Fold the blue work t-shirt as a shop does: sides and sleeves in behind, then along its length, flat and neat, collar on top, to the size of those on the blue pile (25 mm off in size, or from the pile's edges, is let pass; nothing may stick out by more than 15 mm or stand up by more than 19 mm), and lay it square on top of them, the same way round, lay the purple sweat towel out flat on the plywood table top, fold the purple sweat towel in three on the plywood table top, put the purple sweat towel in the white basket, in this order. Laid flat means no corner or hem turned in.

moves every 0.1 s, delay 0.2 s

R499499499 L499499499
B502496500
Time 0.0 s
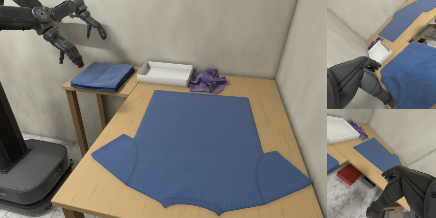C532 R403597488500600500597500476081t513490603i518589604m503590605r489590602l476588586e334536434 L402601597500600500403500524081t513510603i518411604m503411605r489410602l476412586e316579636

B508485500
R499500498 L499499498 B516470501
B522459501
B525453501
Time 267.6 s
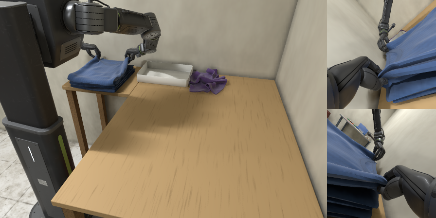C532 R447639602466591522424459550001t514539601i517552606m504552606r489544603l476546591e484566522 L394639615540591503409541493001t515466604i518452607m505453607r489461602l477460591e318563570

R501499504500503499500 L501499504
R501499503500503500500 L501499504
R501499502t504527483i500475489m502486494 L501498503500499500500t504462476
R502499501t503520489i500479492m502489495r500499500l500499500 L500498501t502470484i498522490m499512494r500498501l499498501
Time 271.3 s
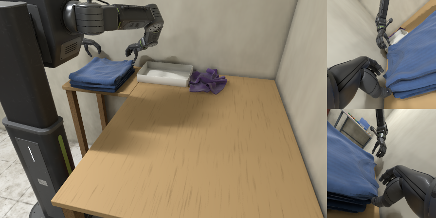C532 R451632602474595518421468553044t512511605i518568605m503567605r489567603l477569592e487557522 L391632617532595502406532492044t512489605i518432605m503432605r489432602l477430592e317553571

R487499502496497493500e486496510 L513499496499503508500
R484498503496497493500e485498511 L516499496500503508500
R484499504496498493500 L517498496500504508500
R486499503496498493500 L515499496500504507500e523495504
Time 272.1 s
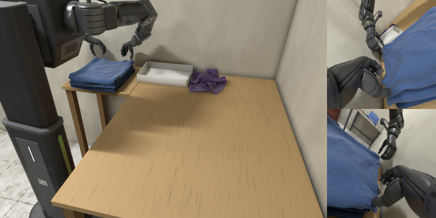C532 R445632604487599508415485550044t512511605i518568605m503567605r489567603l477569592e479553528 L398631616515599500401515499044t512489605i518432605m503432605r489432602l477430592e328547574

R496512500498498497500e488515504 L505511498500502504500
R497513500498498497500e488516503 L504512499500501504500
R498512500499499497500e489515504 L503513498500501503500
R498511499499499497500e491514502 L501512498500501503500e508513500
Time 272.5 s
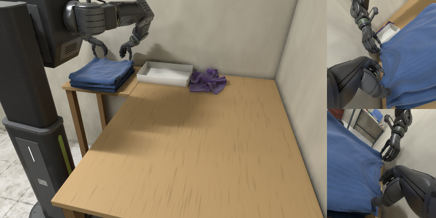C532 R443634605492600505413490548044t512511605i518568605m503567605r489567603l477569592e475555530 L400634615509600500400509502044t512489605i518432605m503432605r489432602l477430592e332549574

R499509499e492513502 L501509499e505514499
R499506498 L500506499
hold
L500500499501500501500
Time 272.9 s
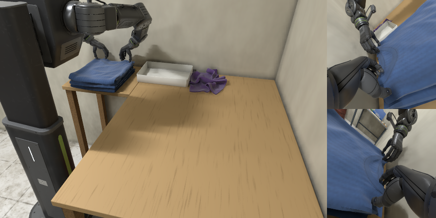C532 R442638605495600503412494547044t512511605i518568605m503567605r489567603l477569592e473559531 L401638615506600499400506503044t512489605i518432605m503432605r489432602l477430592e335552574

hold
Rt501500500 L500499498
hold
R500499499
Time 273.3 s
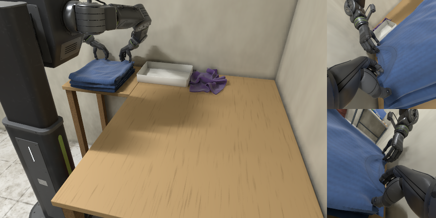C532 R442639605495600503412494547044t512511605i518568605m503567605r489567603l477569592e473559531 L401639615505600500400505503044t512489605i518432605m503432605r489432602l477430592e335553574

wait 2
Rt501501499
L500500499
R500501498 L500501499
R500503498t500499500 L500503499
R499505498 L500505498
